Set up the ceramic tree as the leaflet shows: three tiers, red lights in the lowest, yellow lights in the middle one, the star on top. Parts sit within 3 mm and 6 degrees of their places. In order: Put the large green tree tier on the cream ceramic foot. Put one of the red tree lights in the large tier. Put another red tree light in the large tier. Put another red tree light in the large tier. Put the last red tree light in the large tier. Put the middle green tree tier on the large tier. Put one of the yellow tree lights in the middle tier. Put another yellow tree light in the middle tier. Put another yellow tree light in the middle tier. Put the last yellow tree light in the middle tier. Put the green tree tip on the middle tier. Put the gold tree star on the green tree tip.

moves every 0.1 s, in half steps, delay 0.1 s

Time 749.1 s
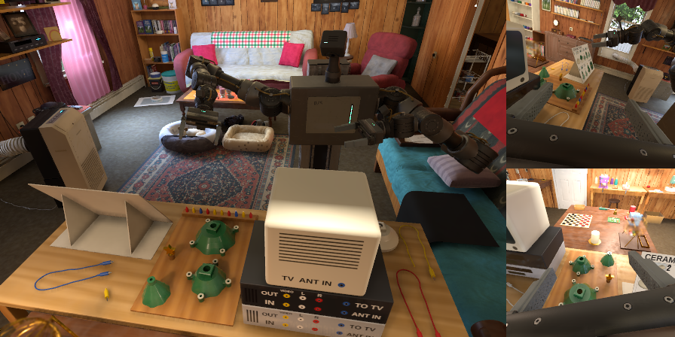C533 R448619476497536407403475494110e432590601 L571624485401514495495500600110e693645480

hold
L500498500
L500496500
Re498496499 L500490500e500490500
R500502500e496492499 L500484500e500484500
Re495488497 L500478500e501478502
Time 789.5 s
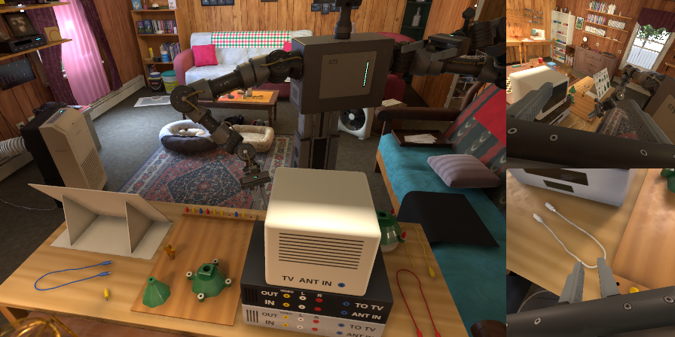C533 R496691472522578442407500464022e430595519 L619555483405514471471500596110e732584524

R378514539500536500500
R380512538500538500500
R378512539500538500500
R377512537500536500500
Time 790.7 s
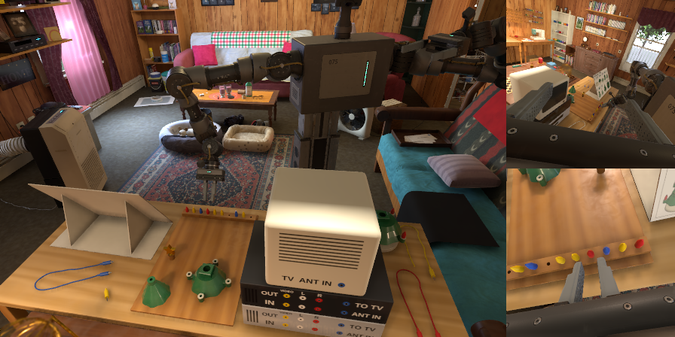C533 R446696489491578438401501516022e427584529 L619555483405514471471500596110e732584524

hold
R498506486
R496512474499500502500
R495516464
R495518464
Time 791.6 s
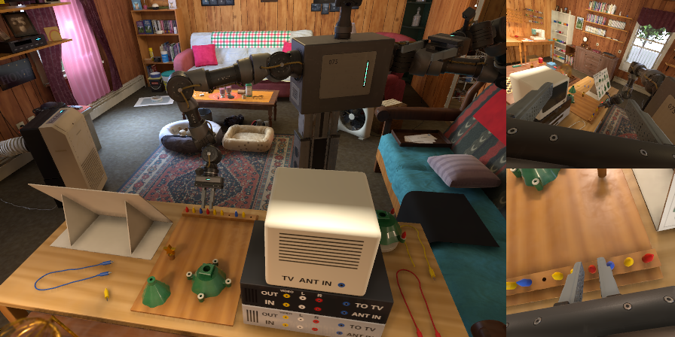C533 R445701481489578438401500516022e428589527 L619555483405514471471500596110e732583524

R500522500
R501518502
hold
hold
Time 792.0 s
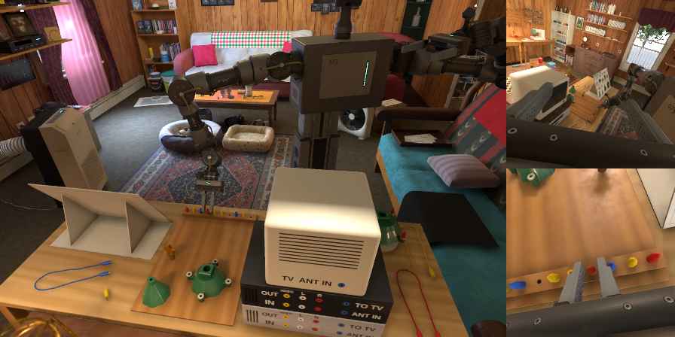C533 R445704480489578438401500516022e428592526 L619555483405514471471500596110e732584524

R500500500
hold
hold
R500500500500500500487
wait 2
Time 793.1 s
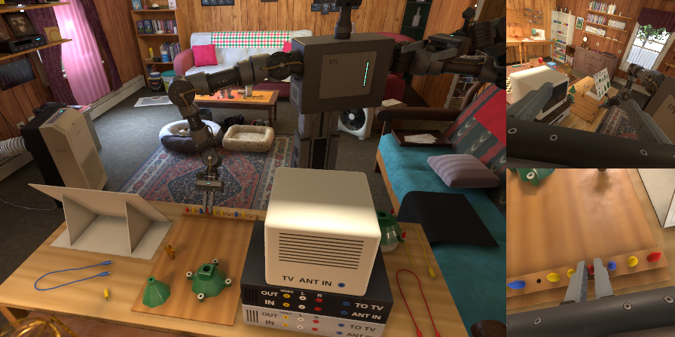C533 R445703481489578438401500517012e428590526 L619555483405514471471500596110e732584523

R534458467500488500500
R560468442500480500500
R582480425500474500500
R596488417499470498500
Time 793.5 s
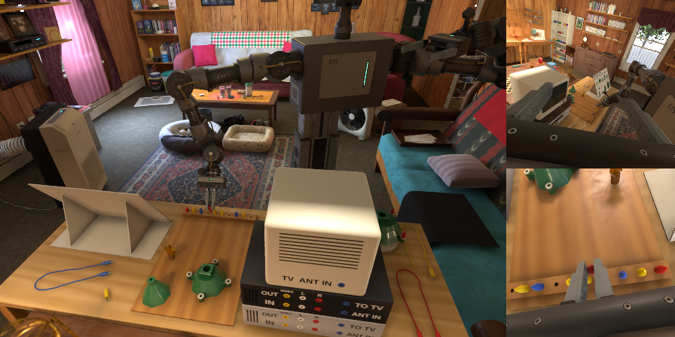C533 R453696473495578437400499508012e428586526 L619555484405514471470500596110e732584524

R602492421500470500500
R606492430500470500500
R613490439500468500500e516528456
R615490446502466499500e520532454
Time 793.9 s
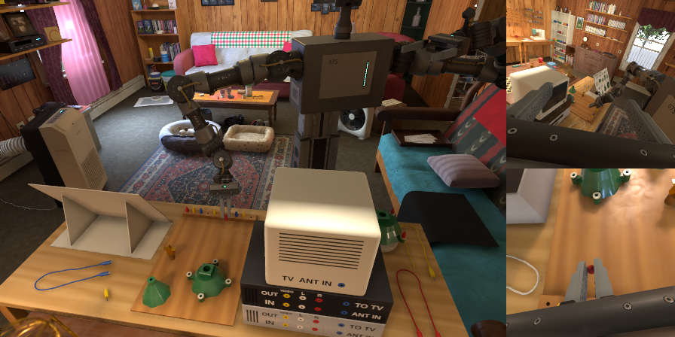C533 R472695458507578437401499488012e430592520 L619555483405514471470500596110e732584523

R619490452500466500500e522532449
R620494462502468499500
R621492466499468498500
R625492471499468498500
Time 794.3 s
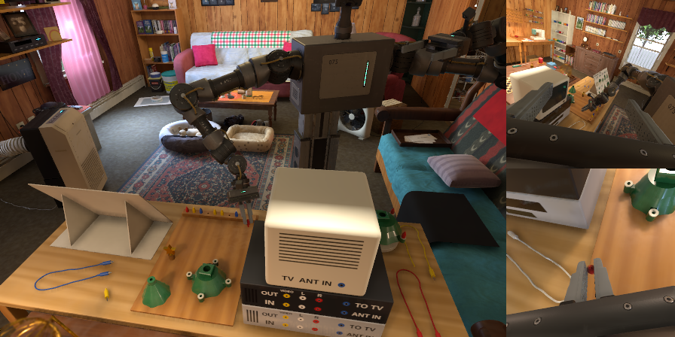C533 R494693449520578441406499467012e434599510 L619555483405514471470500596110e732584523

R626492475500466500500
R629490478500466500500
R626490481500468500500
R627492485500468500500e559528426
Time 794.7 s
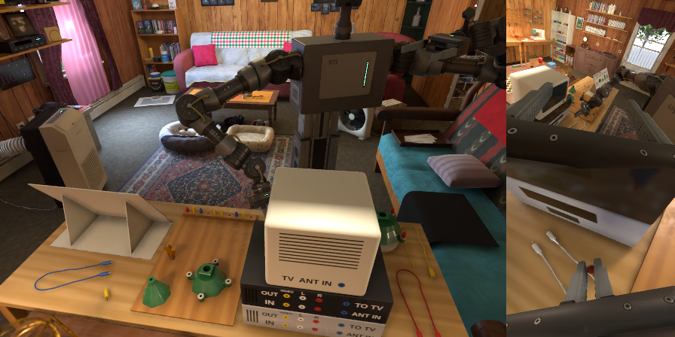C533 R518691444533578446415499447012e442606498 L619555483405514471470500596110e732584523

R626492487500468500500e564526427
R626492489502468499500e570524427
R627492493502468499500e575524429
R627492493500468500500e581520430
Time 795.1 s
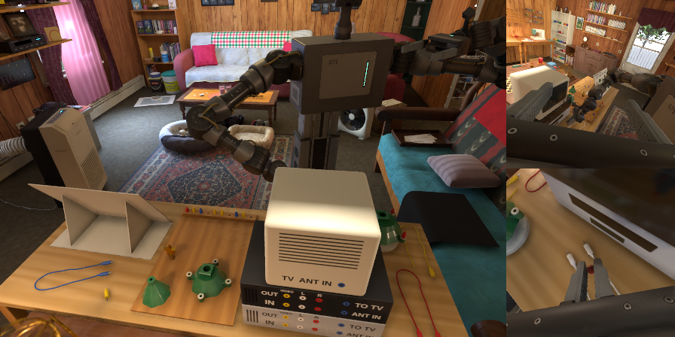C533 R542690441543578454428500431012e455611484 L619555483405514471470500596110e732584523

R628492495500466500500
R628490495500468500500
R624490496500468500500
R618492496500470500500
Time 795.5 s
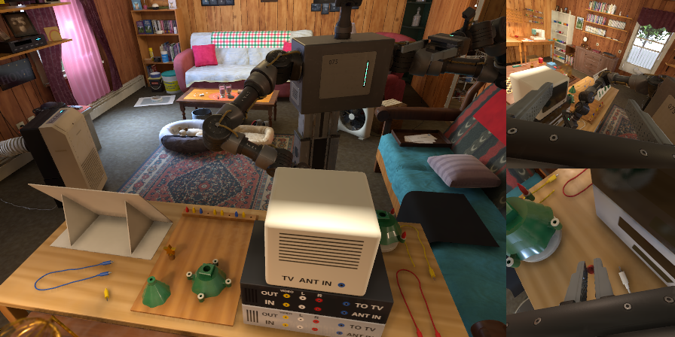C533 R566689440552578465444500417012e472614472 L619555483405514471470500596110e732584523

R601492497500474500500
R575494498500480500500
R546496499500488500500
hold
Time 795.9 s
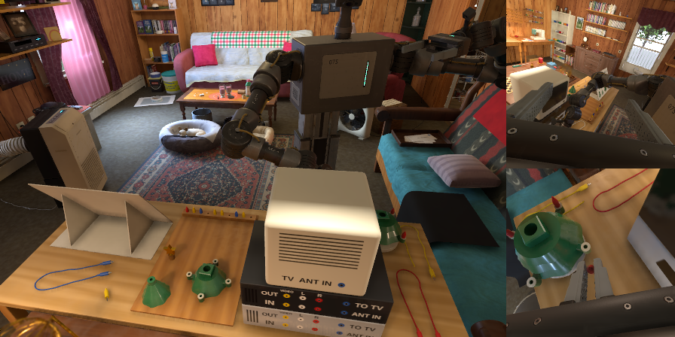C533 R584687439557578473458500409012e484615465 L619555483405514471470500596110e732584523

hold
hold
hold
R513500496
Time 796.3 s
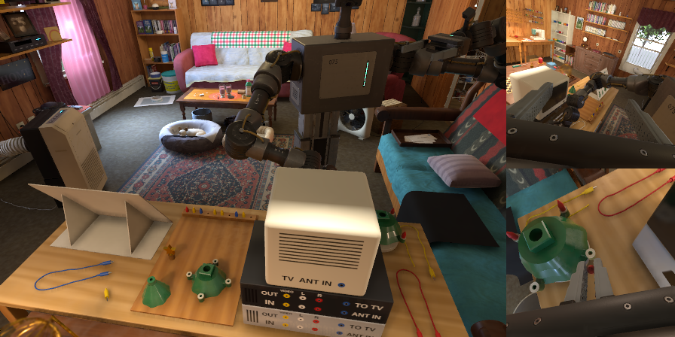C533 R585687439557578474459500409012e485615465 L619555483405514471471500596110e732584523

R526502490
R535502485
R533504486
R528502488
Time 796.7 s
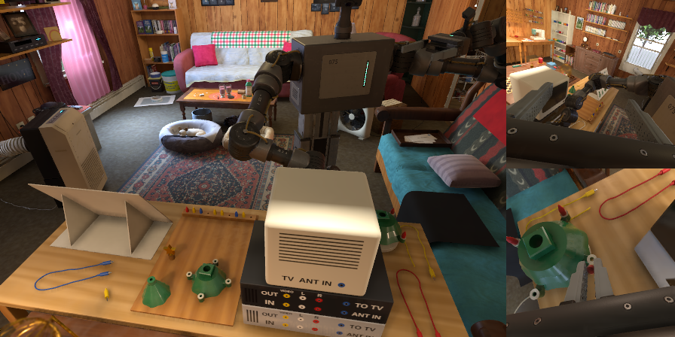C533 R589688437557578474459500409012e490615463 L619555483405514471470500596110e732584523

R520502492
R511506495
R504510499
R500514500
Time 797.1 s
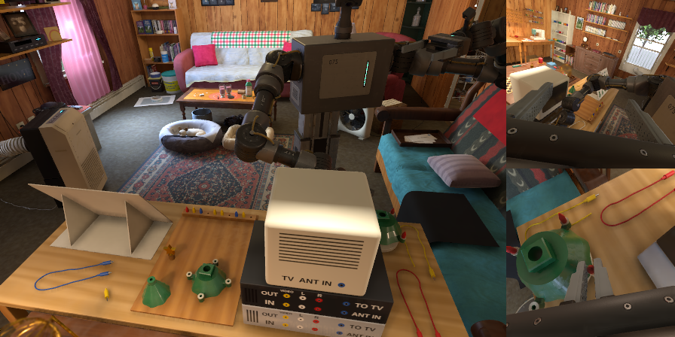C533 R593689435557578474459500409012e493616463 L619555483405514471470500596110e732584523

R498512501e504500499
R500514500
R500516500
R500518500
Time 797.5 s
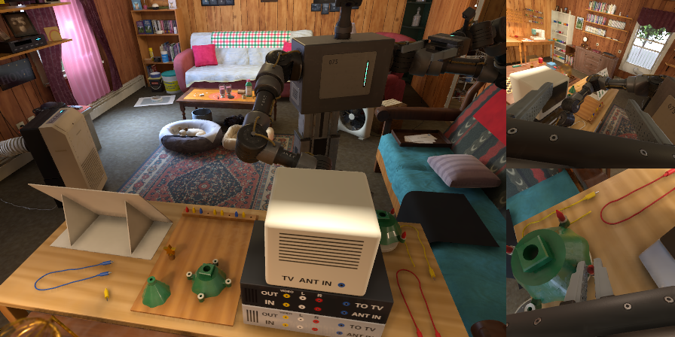C533 R593691435557578474459500409012e494617463 L619555483405514471471500596110e732584523

R498518501
hold
hold
R500500500
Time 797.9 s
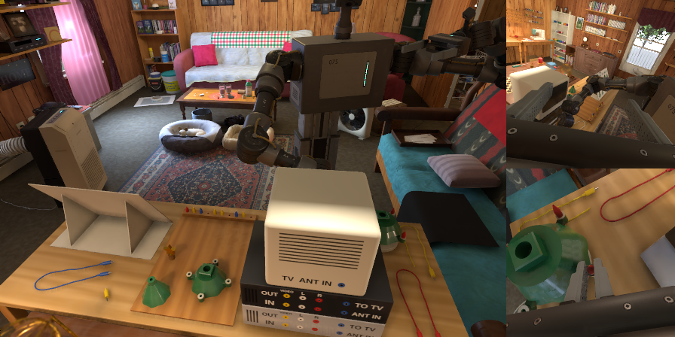C533 R593694435557578474459500409012e494618463 L619555483405514471471500596110e732584523

hold
hold
R500500500500500500510
hold
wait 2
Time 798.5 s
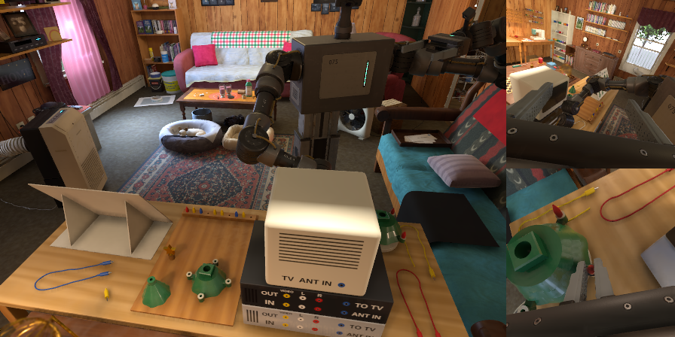C533 R593694435557578474459500409022e494618463 L619555483405514471471500596110e732584523

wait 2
R500490500
R500476500
R483462505500504500500
R455458516500510500500
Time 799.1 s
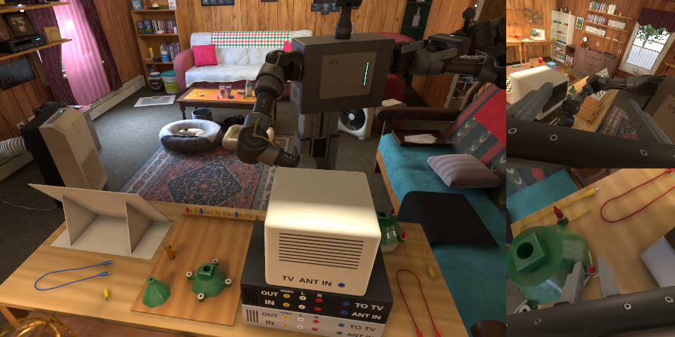C533 R593691435557578474459500409022e493616463 L619555483405514471471500596110e732584523

R421466524500518500500
R398482531500522500500
R385498535502526499500
R382506538502526499500
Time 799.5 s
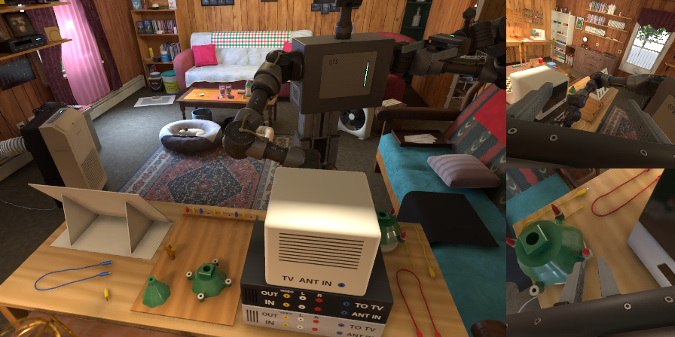C533 R578686440554578467448500414022e477614469 L619555483405513471471500596110e732584523

R382508538500526500500
R382508538500526500500
R380508538500526500500
R382508538500526500500e412480577
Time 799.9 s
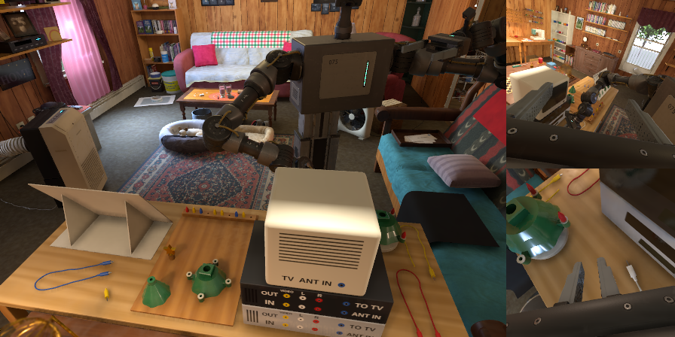C533 R556687447547578459434500425022e458613483 L619555483405513471471500596110e732584523

R382508538500526500500
R380508538500528500500
R380508538500528500500
R380508538500528500500
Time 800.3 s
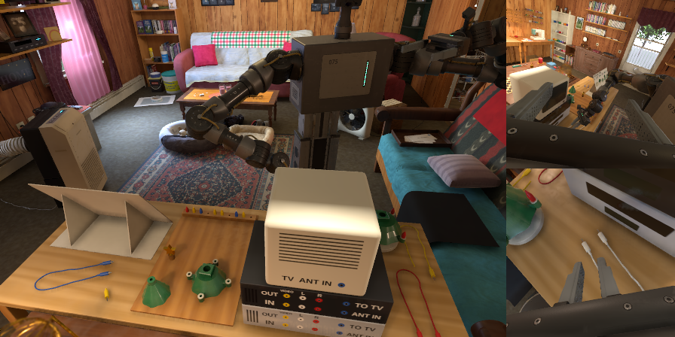C533 R533689455539578451422500437022e443608499 L619555483405514471471500596110e732584524

R380508538500526500500
R380508538500526500500
R378508539500526500500
R382508538500526500500
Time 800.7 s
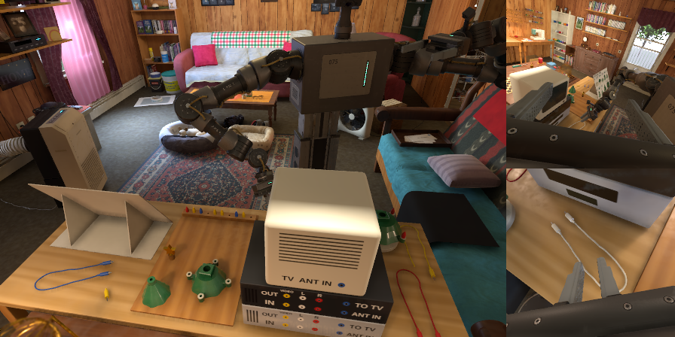C533 R510690463530578446412500452022e433600513 L619555483405514471471500596110e732584524

R380508538500526500500
R380508538500528500500
R376508539500528500500
R380508540500526500500
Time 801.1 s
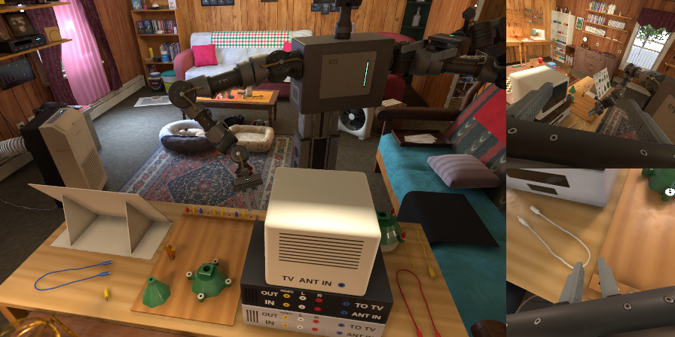C533 R488692470520578441405501468022e429591523 L619555483405514471471500596110e732584524

R378508539501526502500
R380508538501526502500
R377508541501528502500
R379508541498528501500
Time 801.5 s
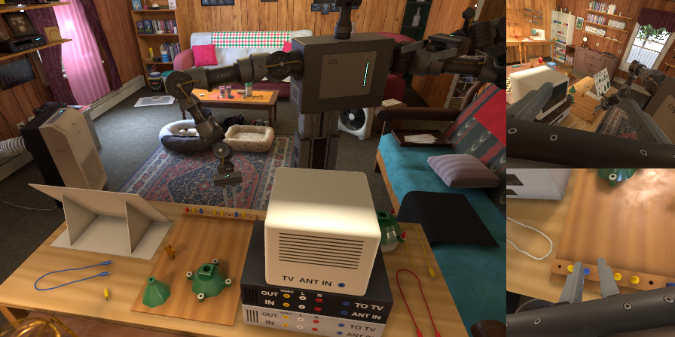C533 R465693478510579439401500484022e427583528 L619555483405514471471500596110e732584524

R379508541498528501500
R380508540500526500500
R382508540500526500500
R386508538501526502500
